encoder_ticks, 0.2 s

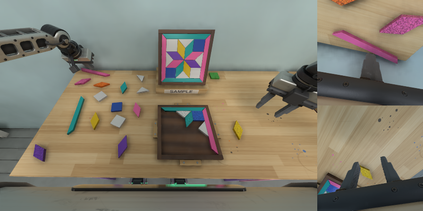R joints 55 88 -57 121 -92 89 -109, 330 -380 952, 0 0 -100, -63 -78 0, 47. L joints 89 47 -105 67 -94 52 -156, 623 355 905, 42 0 -91, 0 100 0, 0. Torso joints 421. Base. Head 0 55. Camera 112 0 1283, 57 0 -82, 0 -100 0
2678,3051,1394,3427,1004,3060,813,47,3062,2587,850,2813,974,2637,273,0,421,0,0,2048,2049,2674

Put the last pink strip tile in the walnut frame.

2678,3052,1394,3427,1004,3059,813,47,3045,2570,854,2778,983,2625,253,0,421,0,0,2048,2048,2673
